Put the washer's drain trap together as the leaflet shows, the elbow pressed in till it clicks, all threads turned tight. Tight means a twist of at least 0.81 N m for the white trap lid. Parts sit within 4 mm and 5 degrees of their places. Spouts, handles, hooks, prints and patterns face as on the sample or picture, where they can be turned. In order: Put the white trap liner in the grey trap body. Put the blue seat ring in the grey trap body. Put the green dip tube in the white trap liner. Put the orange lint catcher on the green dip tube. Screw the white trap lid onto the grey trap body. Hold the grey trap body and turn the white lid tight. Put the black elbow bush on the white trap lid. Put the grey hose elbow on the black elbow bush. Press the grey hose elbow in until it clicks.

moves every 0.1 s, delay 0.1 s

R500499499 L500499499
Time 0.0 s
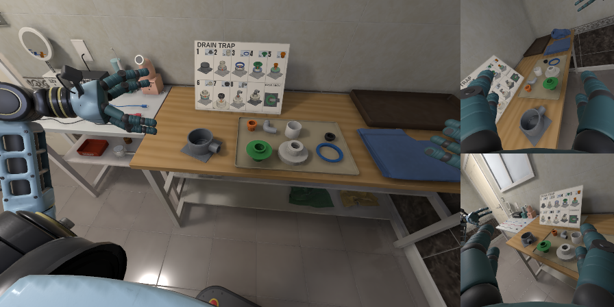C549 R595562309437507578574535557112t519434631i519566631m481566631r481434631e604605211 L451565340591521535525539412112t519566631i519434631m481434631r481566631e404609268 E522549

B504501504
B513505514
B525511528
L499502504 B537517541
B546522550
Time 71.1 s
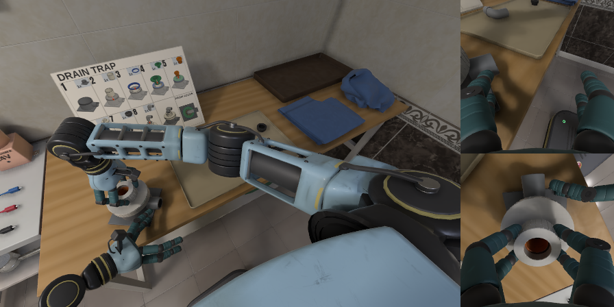C552 R423627310499600500485500401039t519473630i519528630m481529631r481472630e499577309 L451642287558544568578491439112t519566631i519434631m481430629r481566631e428615175 E468552

Rt499530488i500457477m500455477r500545477 Lm500518506
Lm500519506
Ri500456476m500455475r500546475 L502510500m500519506
Lm500520506
Lm500521507
Lm500522507
R498506501500503500500t500518494i500473490m500472490r500528490
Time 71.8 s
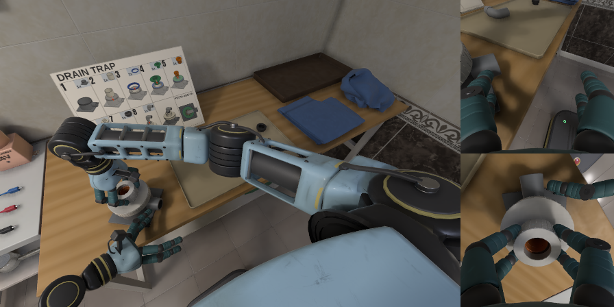C552 R423627310499600500478500402039t519472630i519527630m481529631r481471630e499578309 L450642287558544569579492439112t519566631i519434631m481431629r481566631e428615175 E468552

R498502501500499500500t500502500i500497500m500497500r500503500 Lm500523507
R498499501500495500500t500498500i500502500m500502500r500498500 L503509500m500523507
R499499501500492500500t500497500i500504500m500504500r500496500 L503507500m500523507
R499499501500493500500t500492500i500509500m500509500r500492500 L503505500m500524507
R500499501500495500500t499490501i500510500m500510500r500491500 L504501500
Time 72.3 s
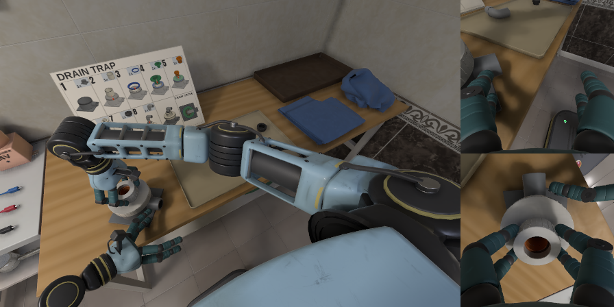C552 R423626310499600500484500401047t519469630i519532630m481532631r481468631e500577309 L450641287557544569579492439112t519566631i519434631m481432630r481566631e429615174 E468552

Rt499490501i500510500m500507500r500494500 L503498499
R502498500t500496501i500504501m500503500 L502494497
R502495499t500500501 L499491494
R501491499t500502500 L494487492m500500499
R501486499i500499500 L491485489m500485496
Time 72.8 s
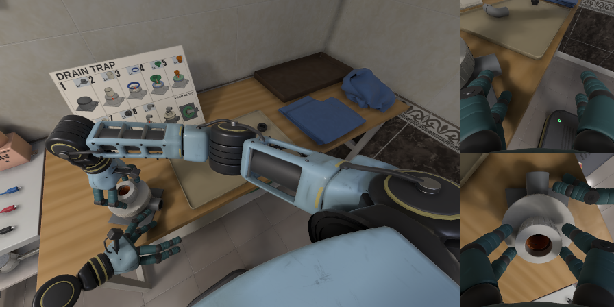C552 R423625309499600500487500401064t519460631i519540631m481539631r481461631e500577309 L450639286560545567578486439112t519566631i519434631m481453637r481566631e428615173 E468552

R501482499 L489485487499500499500m500482495
R501481499 L490488488m500486496
L494492492m500492497
hold
hold
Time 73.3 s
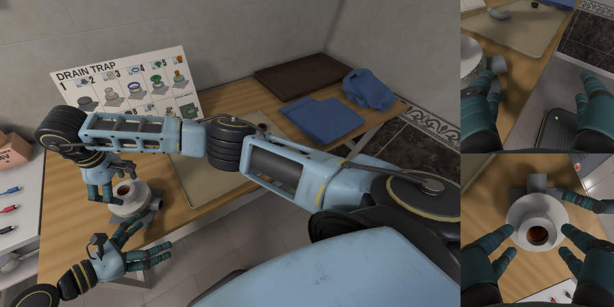C552 R423619309499600500487500401062t518461631i519539631m481539631r481461631e500574310 L447634282560545566578484439112t519566631i519434631m481435632r481566631e426612170 E468552

hold
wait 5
R506493504500503500500t500511500i500489500m500489500r500511500 L495488499
R513487511500506500500t500505500i500493500m500493500r500507500 L489475499501501501500
R526488524500510500500t500516498i500476496m500476496r500524496 L480458498501501502500
R539494536500513500500t500505500i500495500m500495500r500505500e533510524 L475447498501501502500
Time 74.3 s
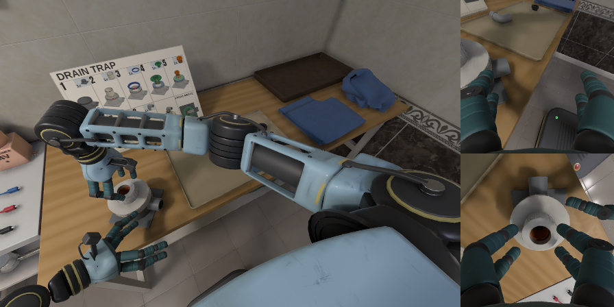C552 R425617311499600500484500401049t518468631i519533631m481533631r481468631e501574311 L444630281560545566578485439112t519566631i519434631m481434631r481566631e424612170 E468552

R549500545499516500500t500502500i500497500m500497500r500503500e544510529 L472439498501501502500
R555503550499517499500t500499501r500496502e550505530 L470434499502501502500
R557504552500518499500m500502501 L470432498502502502500
R557504552500518499500 L469432498502502502500
R557505552500518499500 L468432497502502502500
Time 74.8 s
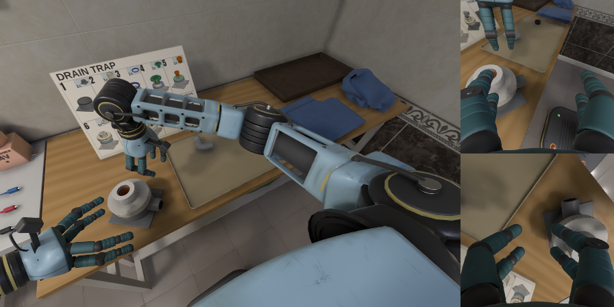C552 R444617329499600500463500407038t518473631i519527631m481527631r481473631e517576321 L432606280560546566577488438112t519566631i519434631m481434631r481566631e413608173 E468552

R558505552500518500500 L468432497502501502500
R558506551500518500500 L466432496502501502500
R559505550500518500500 L464433495502501502500
R560507548500518499500 L461435493502501502500
R561507547500518499500 L459438491502502502500
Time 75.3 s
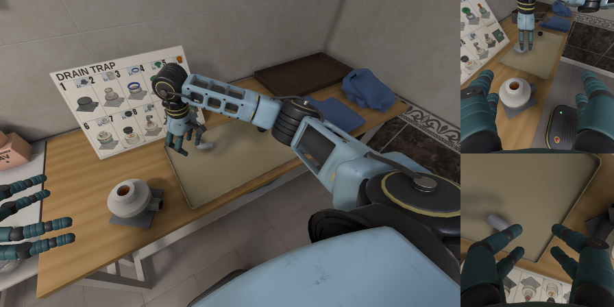C552 R466619349499600500441499419038t518473631i519527631m481527631r481473631e537578328 L419580279560546565576492436112t519566631i519434631m481434631r481566631e399600181 E468552

R562508546500518499500 L454445488503502502500
R563508545500518499500 L450456486503502503500
R564508544500518499500 L453487487503502503500
R564509543500518499500 L460521489502502503500
R564510542500518499500 L470549492502502503500
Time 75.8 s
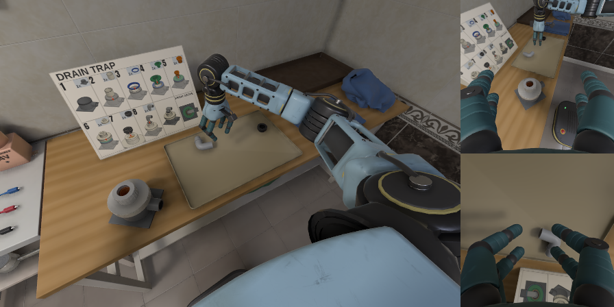C552 R490623368500600499423499436038t518473631i519527631m481527631r481473631e554577328 L400564275560546565575496434112t519566631i519434631m481434631r481566631e389589186 E468552

R565510541501518499500 L478562494
R565510540501518500500 L485561495501501503500
R566511539501518500500 L489552495
R565512539501518500500 L494535496
R562514537501517499500 L497519498
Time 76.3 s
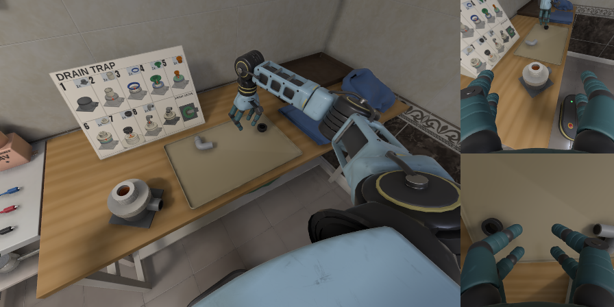C552 R515627384500600499410499456038t518473631i519527631m481527631r481473631e565575327 L392586273560546565574500432112t519566631i519434631m481434631r481566631e396597182 E468552

R553517532501515499500
R543517525500513499500
R527513516
R514507508
hold
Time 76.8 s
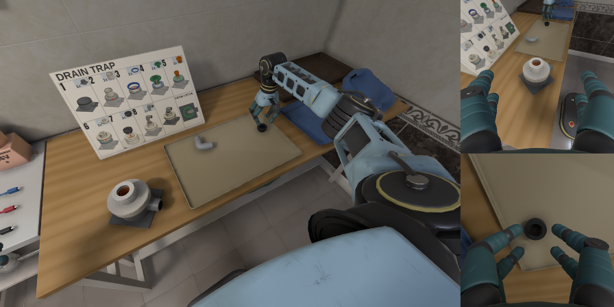C552 R533633395500600499404500473038t518473631i519527631m481527631r481473631e566574327 L392589272560547565574500432112t519566631i519434631m481434631r481566631e398599181 E468552

hold
hold
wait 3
R499499498 L500499498
hold
hold
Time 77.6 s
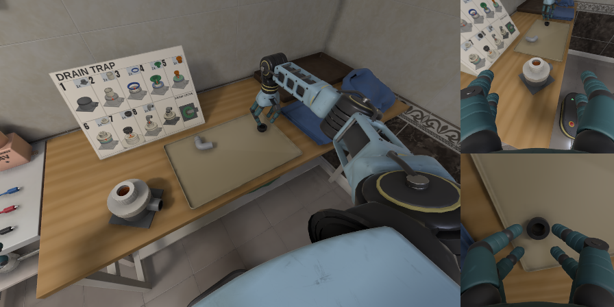C552 R533634396500600499403500474038t518473631i519527631m481527631r481473631e565574327 L392589272560547565574500432112t519566631i519434631m481434631r481566631e398598181 E468552

hold
hold
R500507500501500500500
R500516500
R499522500
R500524500
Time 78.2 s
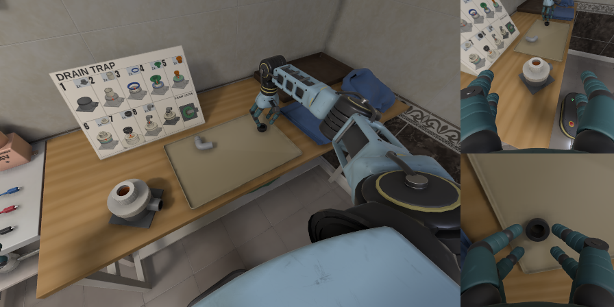C552 R533636396500600499404500474038t518473631i519527631m481527631r481473631e565575327 L392589272560547565574500432112t519566631i519434631m481434631r481566631e398598181 E468552

R500521499501500500500
R501517499
hold
hold
hold
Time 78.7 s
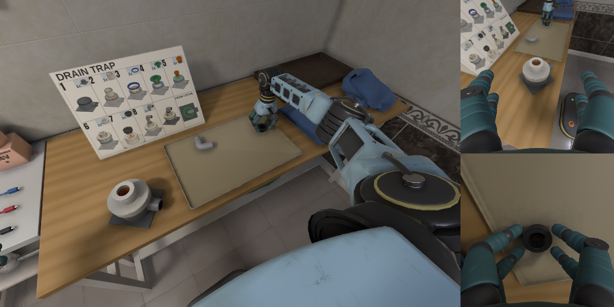C552 R533643396500600500404500474038t518473631i519527631m481527631r481473631e563578326 L392589272560547565574500432112t519566631i519434631m481434631r481566631e398598181 E468552

R500500499
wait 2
Rt500506500i500495500m500494500r500507500
Rt500512500i500489500m500488500r500512500
Rm500488500
Rt500504499i500493499m500493498r500507498
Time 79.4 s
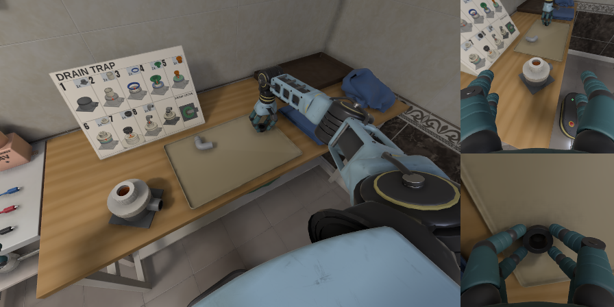C552 R533644396501600500404501474025t518480631i519521631m481521631r481480632e563578326 L392589272560547565574500432112t519566631i519434631m481434631r481566631e398598181 E468552

Rt500514493i500477490m500476489r500523489
Rt500525486i500463477m500462476r500538476
Rt500527485i500460474m500459473r500541473
Rt499526486i500459472m500459472r500541471
Ri500459472r500541471
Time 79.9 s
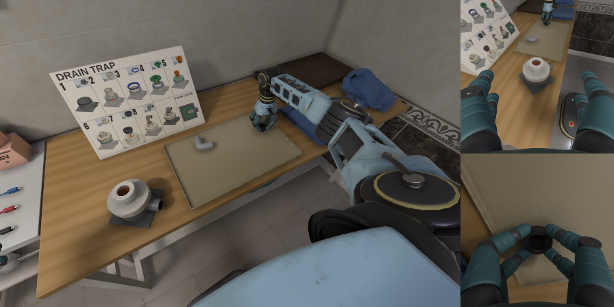C552 R533644396501600500404501474016t520485628i519517630m481517630r481483630e563578326 L392589272560547565574500432112t519566631i519434631m481434631r481566631e398598181 E468552

Rm500460472
hold
hold
R501488498
R501475498500498500500
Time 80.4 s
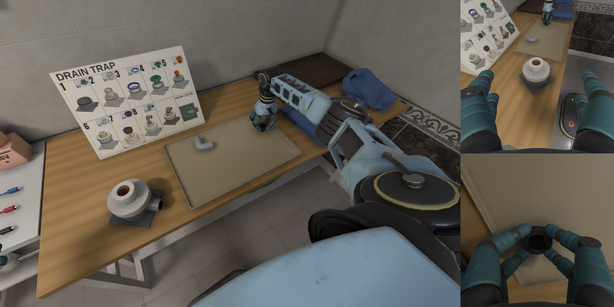C552 R533644396501600500404501474016t520485628i519517630m481517630r481483630e563578326 L392589272560547565574500432112t519566631i519434631m481434631r481566631e398598181 E468552

R500458498500494500500
R496447496500489501500
R484447488500485501500
R469453479500483500500
R455467470500483500500
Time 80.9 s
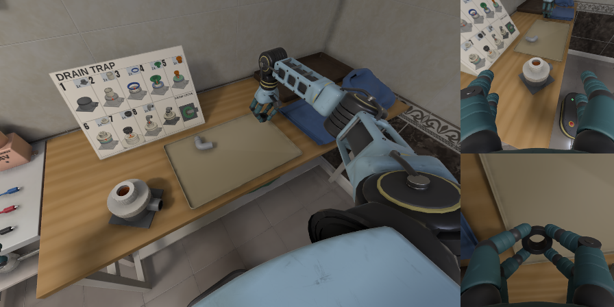C552 R530627394500600501407500463016t520485628i519517630m481517630r481483630e567573327 L392589272560547565574500432112t519566631i519434631m481434631r481566631e398598181 E468552

R446478465500483500500
R442486462499483500500
R440489460499484500500i501460471m501460472r501542470
R439490459499484500500
R439491459500484500500
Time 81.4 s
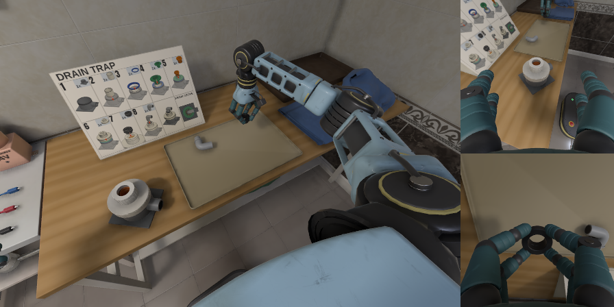C552 R509619381500600501418501443016t521485628i519517630m481517630r481483630e565573327 L392589272560547565574500432112t519566631i519434631m481434631r481566631e398598181 E468552

R439491459500484500500
R440491459500484501500t497524487i501460471m501460472r501541470
R441491458499484501500i501460471m501460472r501541470
R442491457499484501500i501459471m501460472r501541470
R443492455499484500500i501460471m502460472r501541470
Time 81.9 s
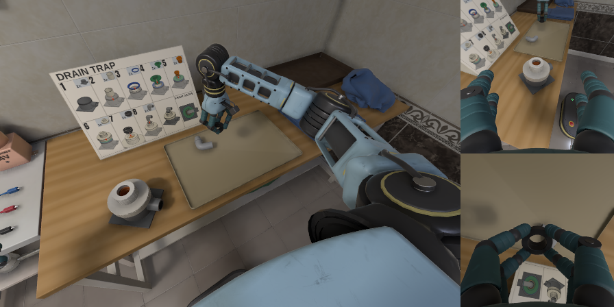C552 R485616365500600501432501426016t520485629i519517630m481517630r481483630e554574329 L392589272560547565574500432112t519566631i519434631m481434631r481566631e398598181 E468552

R443492454500484500500i502460471m502460472r502541470
R444493453500484500500i502460471m502460472r502541470
R445493453500484501500i502459471m502460472r502541470e458493497
R447493452500484501500t498524488i502459471m502460472r502541470e457492495
R448494451500484501500i502459471m502460472r502541470e455492492
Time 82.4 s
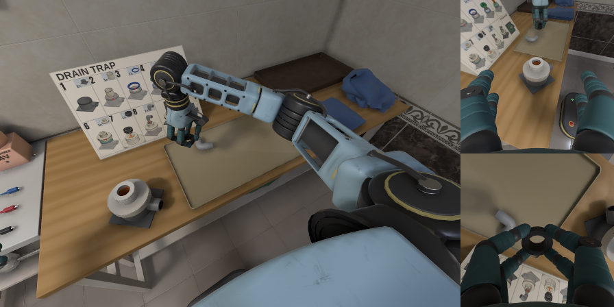C552 R463613347500600501450501413016t520485629i519517630m481517630r481483630e537574329 L392589272560547565574500432112t519566631i519434631m481434631r481566631e398598181 E468552

R448494450500484501500i502459471m502460472r502541470
R448494449500484501500i502459471m502460472r502542470
R449495449500485500500i502460471m502460472r502542470
R449495449500485500500i502460471m502460472r502542470
R450499450500485500500i502460471m502460472r502542470
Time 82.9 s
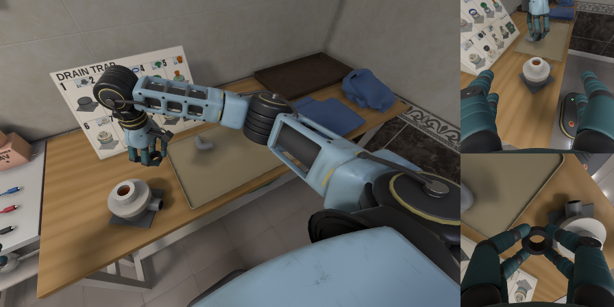C552 R442611328500600501470501405016t520484629i519517630m481517630r481483630e519571324 L392589272560547565574500432112t519566631i519434631m481434631r481566631e398598181 E468552

R453503452500485501500i502460471m502460472r502542470
R460508459500486501500i502460471m502460472r502542470
R469511467500489501500i502460471m502460472r502542470
R480509479500493501500i502460471m502460472r502542470
R491505489500496501500t497524488i502460471m502460472r502542470
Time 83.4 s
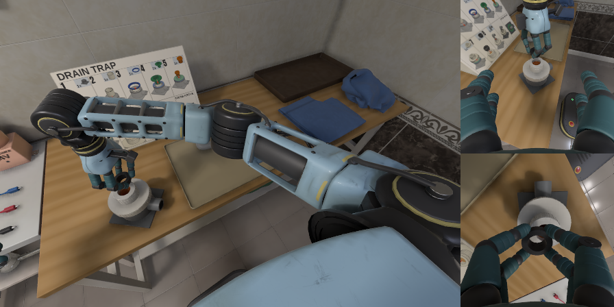C552 R425614311501600501488501401016t520484629i519517630m481517630r481483630e502569314 L392589272560547565574500432112t519566631i519434631m481434631r481566631e398598181 E468552

Ri502460471m502460472r502542470
Ri502460471m502460472r502542470
Ri502460471m503460472r502542470
Rt498525487i502460471m503460472r502542470
Ri503460470m503460472r503542469
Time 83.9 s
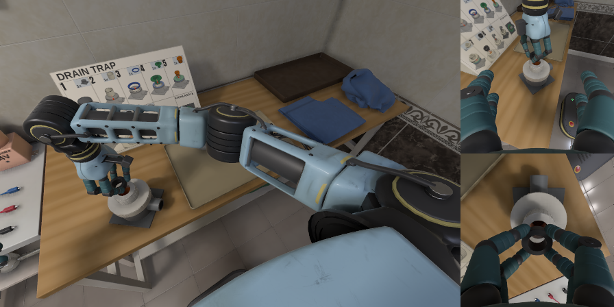C552 R423615309500600501490501401017t519484629i519517630m481517630r481483630e500569311 L392589272560547565574500432112t519566631i519434631m481434631r481566631e398598181 E468552

Ri503460471m503460472r503542470
Ri503460471m503460472r503542469
R503499500i503460470m503460472r503542469
Ri503460470m503460472r503542469
Ri503460470m503460472r503542469
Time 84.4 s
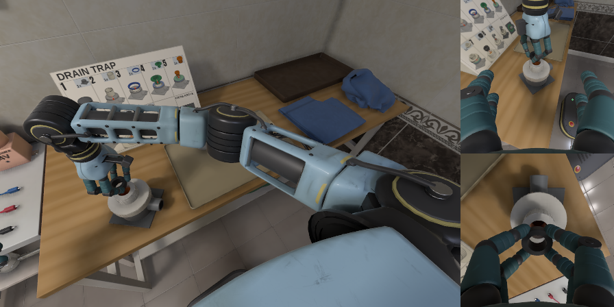C552 R424615309500600501490501401017t520484629i519517629m481517630r481483630e500569311 L392589272560547565574500432112t519566631i519434631m481434631r481566631e398598181 E468552

Ri503460470m503460472r503542469
Ri503460470m503460472r503542469
Ri503460470m503460472r503542469
Ri503460470m503460472r503542469
R502501499i503460470m503460472r503542469
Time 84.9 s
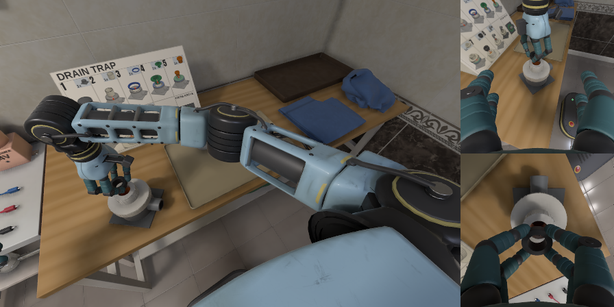C552 R424615309500600501490501401017t520484629i519517629m481517630r481483630e500569312 L392589272560547565574500432112t519566631i519434631m481434631r481566631e398598181 E468552

R503504498i503460470m503460472r503542469
R503508498i503460470m503460472r503542469
R503510498i503460470m503460472r503542469
R503511498i503460470m503460472r503542469
R502510499i503460470m503460472r503542469
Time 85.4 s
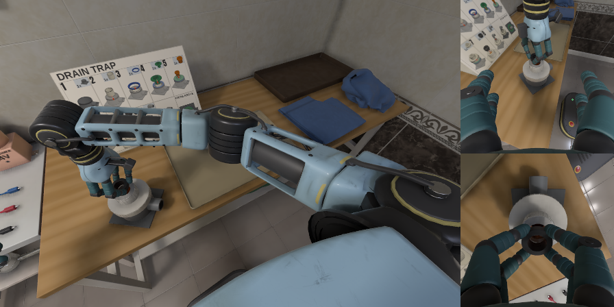C552 R424617309500600501490501401017t520484629i519517629m481517630r481483630e501570312 L392589272560547565574500432112t519566631i519434631m481434631r481566631e398598181 E468552

R502507499i503460470m503460472r503542469
R501504500i503460470m503460472r503542469
Ri503460470m503460472r503542469
Ri503460470m503460472r503542469
R502499499i503460470m503460472r503542469
